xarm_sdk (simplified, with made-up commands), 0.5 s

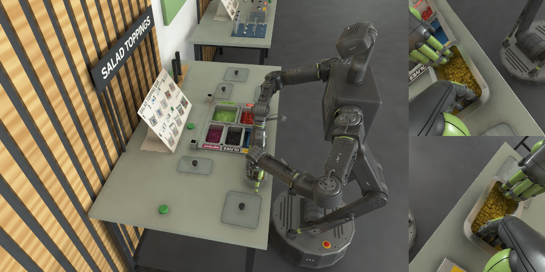R 373 109 914, 0 -31 -95, -1 95 -31, 78, tips 15 4 125, 21 97 125, 4 97 125, -12 96 122, -28 95 107. L 367 332 916, -1 32 -95, -2 95 32, 82, tips 15 0 125, 21 -97 125, 4 -97 125, -13 -96 121, -27 -95 107. Base. Camera 353 1199 2019, 20 -70 -68, -97 -22 -5
right.set_servo_cartesian([373.3, 108.7, 914.0, -162.0, -0.1, -179.3])
right.set_gripper_position(688)
right.move_thumb(15.2, 4.0, 124.7)
right.move_index(20.6, 96.6, 125.0)
right.move_middle(3.8, 96.7, 124.9)
right.move_ring(-12.3, 95.5, 121.7)
right.move_little(-27.7, 95.1, 106.7)
left.set_servo_cartesian([367.1, 332.1, 915.7, 161.1, -0.3, -178.9])
left.set_gripper_position(727)
left.move_thumb(15.0, -0.1, 124.6)
left.move_index(20.8, -97.1, 125.1)
left.move_middle(4.1, -97.3, 125.4)
left.move_ring(-12.7, -95.8, 121.2)
left.move_little(-27.0, -95.3, 106.8)
base.move(0.0, 0.0, 0.0)

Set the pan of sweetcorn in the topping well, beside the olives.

right.set_servo_cartesian([373.5, 99.0, 914.3, -161.7, -0.2, -179.4])
right.set_gripper_position(632)
right.move_thumb(15.0, -1.0, 123.9)
right.move_index(21.3, 89.4, 126.0)
right.move_middle(3.8, 89.4, 125.6)
right.move_ring(-12.4, 91.8, 121.9)
right.move_little(-27.9, 95.2, 106.5)
left.set_servo_cartesian([366.9, 343.1, 915.7, 160.8, -0.3, -178.8])
left.set_gripper_position(634)
left.move_thumb(15.1, 0.8, 125.0)
left.move_index(21.8, -89.0, 126.1)
left.move_middle(4.0, -88.8, 125.2)
left.move_ring(-12.2, -91.8, 121.7)
left.move_little(-27.3, -96.1, 106.5)
